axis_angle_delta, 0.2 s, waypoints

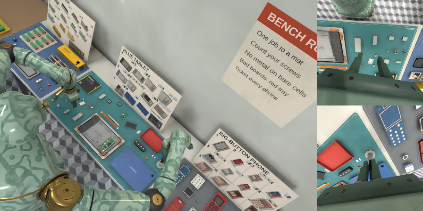R 537 -343 75, -17 7 -98, -37 -93 0, 11. L 407 210 85, 0 0 -100, 18 98 0, 43. Base. Camera 57 -499 1282, 48 27 -84, 68 -72 15

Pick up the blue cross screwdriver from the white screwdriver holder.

right position: -0.2 4.5 4.2; rotation: 0.00 -0.03 1.00 25.8; gripper: 0.0
left position: 0.0 0.0 0.0
base: 0.0 0.0 0.0
